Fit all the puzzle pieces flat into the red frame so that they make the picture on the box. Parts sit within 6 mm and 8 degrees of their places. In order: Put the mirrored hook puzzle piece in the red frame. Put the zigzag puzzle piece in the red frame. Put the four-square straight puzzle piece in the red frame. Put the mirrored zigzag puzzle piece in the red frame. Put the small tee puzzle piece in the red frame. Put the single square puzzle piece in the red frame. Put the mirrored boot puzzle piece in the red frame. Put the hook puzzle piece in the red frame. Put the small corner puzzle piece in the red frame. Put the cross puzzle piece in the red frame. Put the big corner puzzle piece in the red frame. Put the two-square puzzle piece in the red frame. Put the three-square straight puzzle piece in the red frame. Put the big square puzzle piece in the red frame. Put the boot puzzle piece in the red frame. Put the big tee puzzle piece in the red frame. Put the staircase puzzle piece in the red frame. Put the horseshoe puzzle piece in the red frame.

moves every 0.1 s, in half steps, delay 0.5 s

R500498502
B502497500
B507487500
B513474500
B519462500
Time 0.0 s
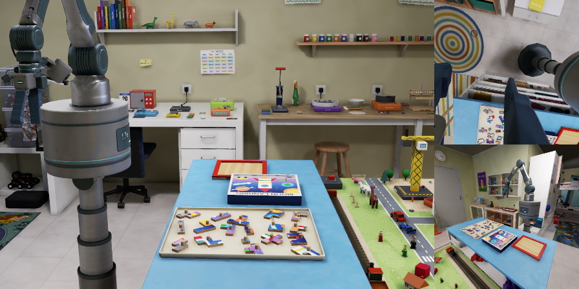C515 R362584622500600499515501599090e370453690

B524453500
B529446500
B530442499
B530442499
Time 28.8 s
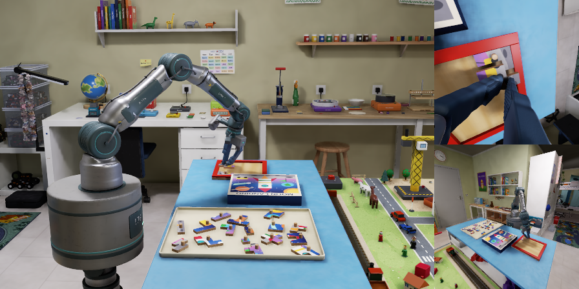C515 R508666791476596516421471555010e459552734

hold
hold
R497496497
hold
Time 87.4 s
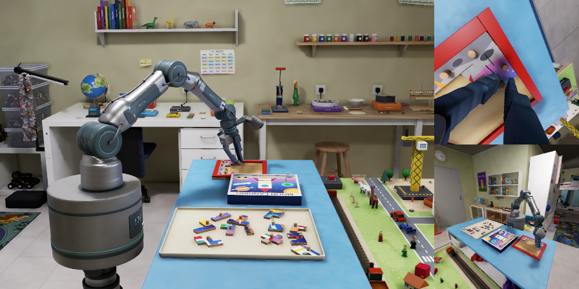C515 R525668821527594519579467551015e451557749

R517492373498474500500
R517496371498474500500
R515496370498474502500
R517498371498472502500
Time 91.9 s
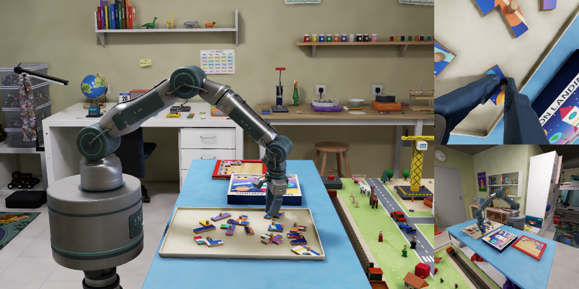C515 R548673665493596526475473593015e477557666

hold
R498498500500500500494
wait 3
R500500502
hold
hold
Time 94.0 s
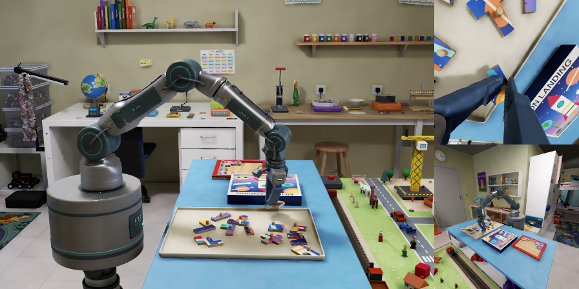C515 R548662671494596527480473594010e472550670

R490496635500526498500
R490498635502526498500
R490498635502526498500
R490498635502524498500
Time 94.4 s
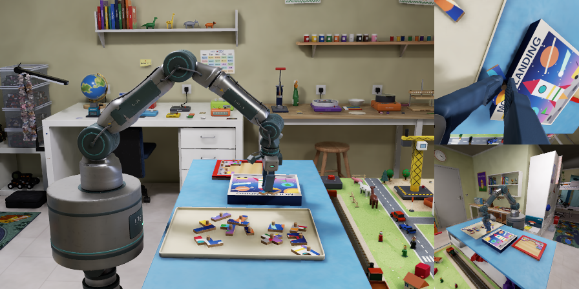C515 R546659695498596527496473596010e469544682

R490496633502524498500
R490496633502526498500
R490498633502526500500
R490498633502526500500
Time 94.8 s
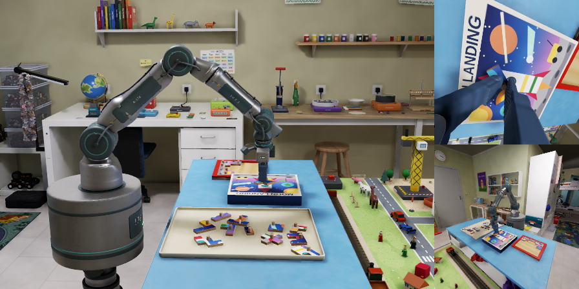C515 R545659722504596527514473595010e466541695

R490496633502526498500
R490494633500526498500
R488496632500526498500
R490498633502526498500
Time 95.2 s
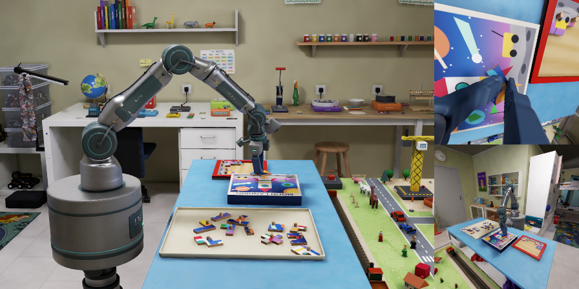C515 R543659750508596526530472591010e463542709

R490498633502526498500
R490496633502526498500
R490498633502526498500
R491500629502524498500
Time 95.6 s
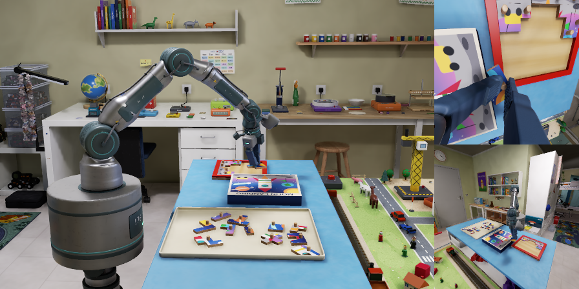C515 R541659777513596524547473584010e461546723

R492506613502524498500
R493514592502522498500
R495522564502516498500
R496528540502510498500
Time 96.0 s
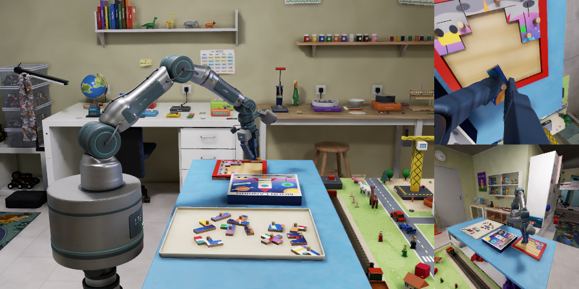C515 R539659804517596522561472574010e460555738

R496528518502506498500
R497524503
R498514498
hold
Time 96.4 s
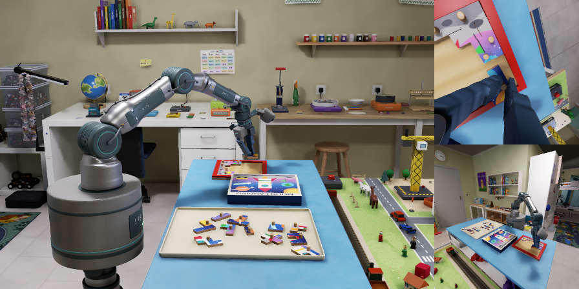C515 R537662824521596519571472564010e459568749

hold
hold
hold
hold
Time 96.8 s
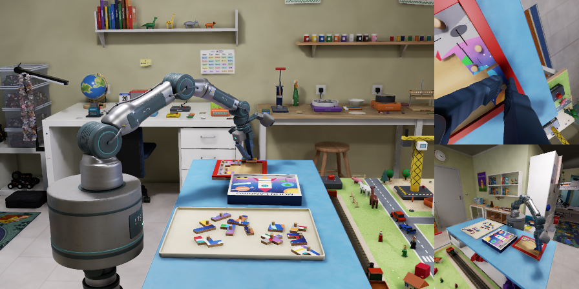C515 R537668827522596519573471562010e460572751

R497494495
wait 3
R498502500500498500500
R498506500502496502500
R498508500502496502500
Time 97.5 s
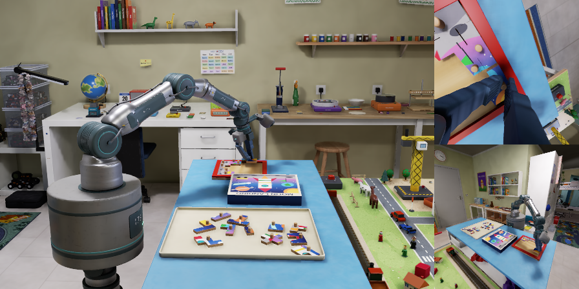C515 R537668826522596520573471562010e460572751

R498508498
R496508499
R496508501
R498506502
R498502500
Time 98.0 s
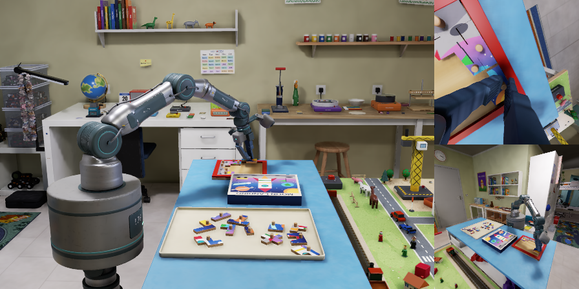C515 R537669827520596520572471563010e460573751

hold
hold
R498498498500500500505
hold
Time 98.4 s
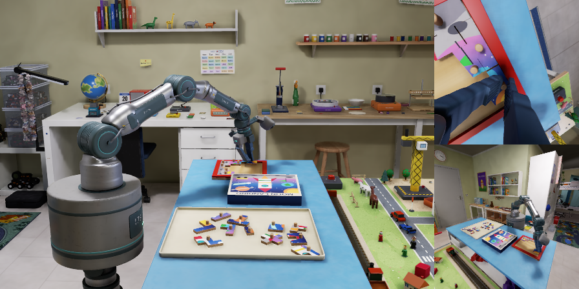C515 R537671827520596521572471563010e461574752

hold
hold
hold
hold
R498494500
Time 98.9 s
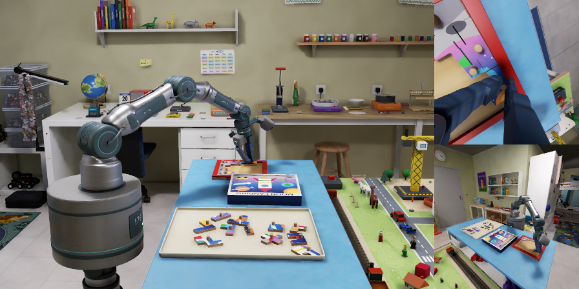C515 R537671827520596521572471563014e461574752

R498490500
R498478500
R497468495
R497456485500498498500
R494452470500496500500
R492452443500492500500
R485460415498490500500
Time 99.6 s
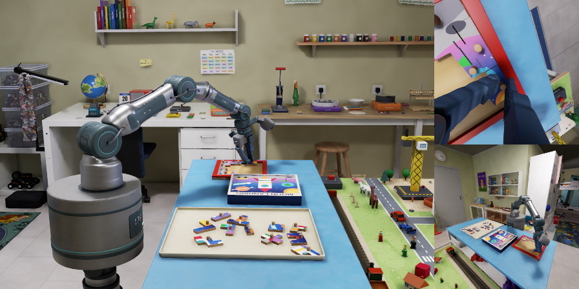C515 R537671827520596520572472563015e461574752

R483474386498490500500
R481484369500488500500
R481494361500488502500
R481496361498488502500
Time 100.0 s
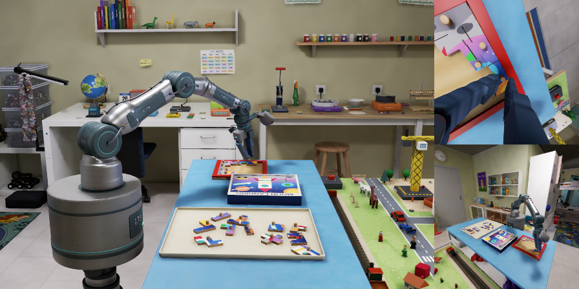C515 R537663823520596521571471565015e459565747

R480498363498488502500
R480498363498486500500
R481496361498486500500
R481496361498488502500
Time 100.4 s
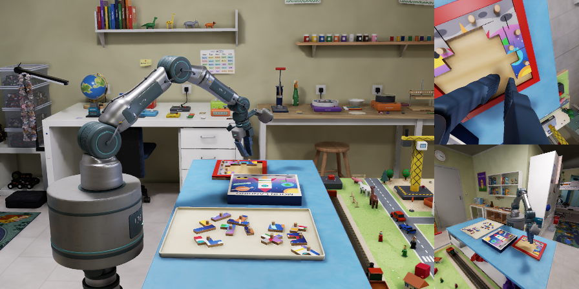C515 R534659800519596523565470570015e456548733

R480496363500488502500
R480498363500488502500
R481498361498488502500
R481498361498488502500
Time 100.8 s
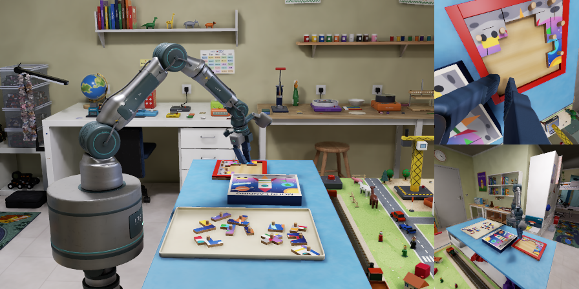C515 R531659773517596524558471576015e454538719

R482498363498486502500
R482498363498486502500
R482496363498486500500
R481498361498488500500
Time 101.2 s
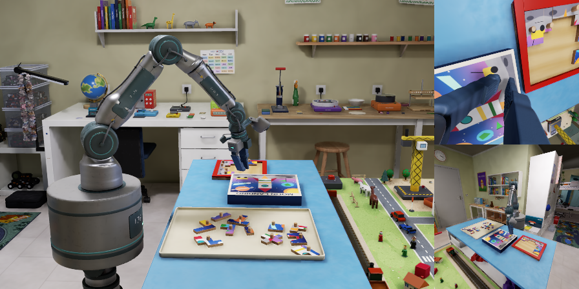C515 R528659745515596525551471581015e452531704

R481498361498488502500
R482498361498488502500
R482498363498486502500
R482498363498486500500
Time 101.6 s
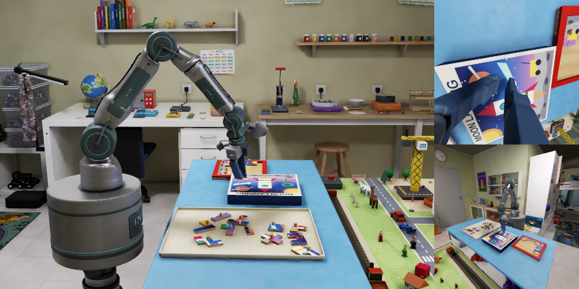C515 R524659717512596526544471585015e451528691

R482498361498488502500
R482498361498488502500
R482500361498488502500
R484500364498486500500
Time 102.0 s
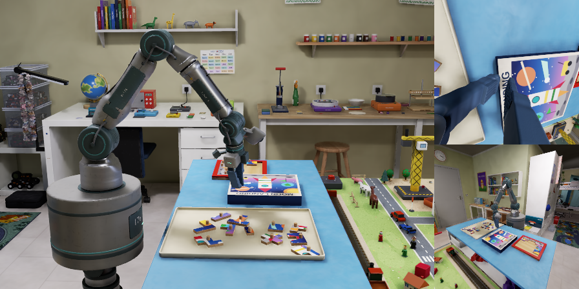C515 R521659690511596527536471589015e449528678

R484508374498486502500
R487518389498488502500
R490530414498488502500
R493536437498490500500
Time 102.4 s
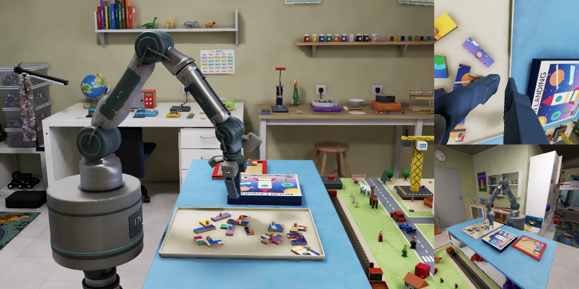C515 R518659662508596527528472592015e449530664

R495534466498492500500
R497526485498494502500
hold
R500502502
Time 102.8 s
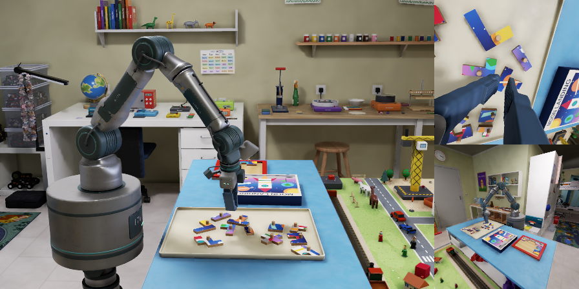C515 R515661637506596528520472594015e451535652

hold
hold
hold
hold
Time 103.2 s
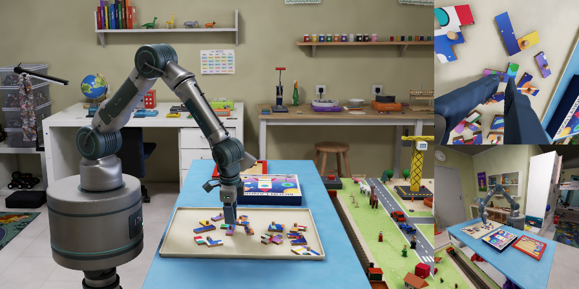C515 R514668631504596527514472595015e454539648

R499498504
R499500506
hold
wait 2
R498502502
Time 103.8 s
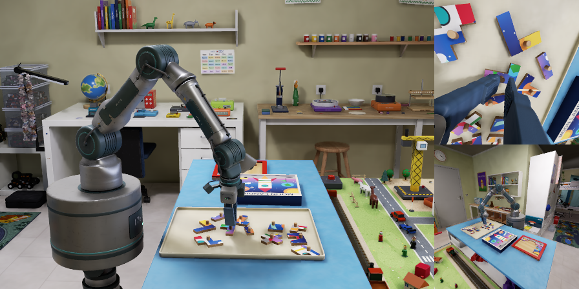C515 R514668631503596527515473595015e454539649

R498510502500500498500
R500516502
R500516502
R498514502
R498510500
R498508500
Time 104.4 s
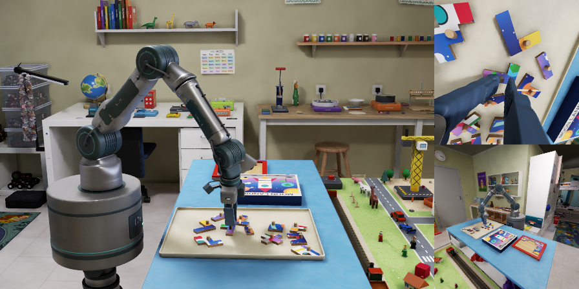C515 R514669631504596527515473595015e454540648

hold
hold
R498498502
hold
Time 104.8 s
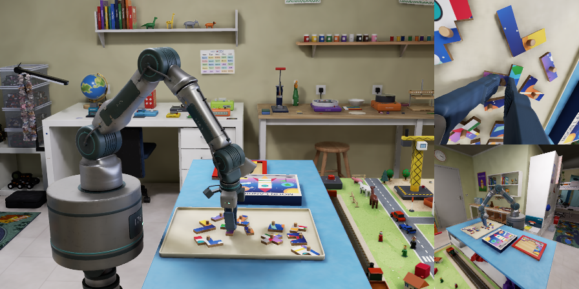C515 R514673631504596527514472595015e456542647

hold
R500498502498500500494
hold
hold
R497498503
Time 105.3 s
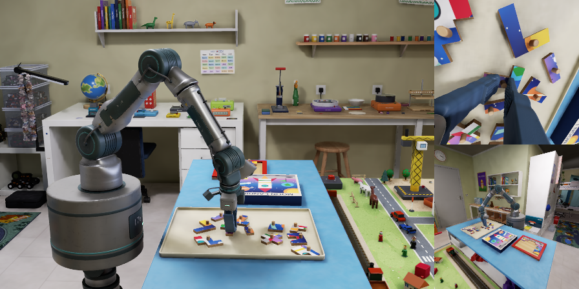C515 R514674631504596527514472595015e456542647

hold
hold
hold
R498494502
R498488502
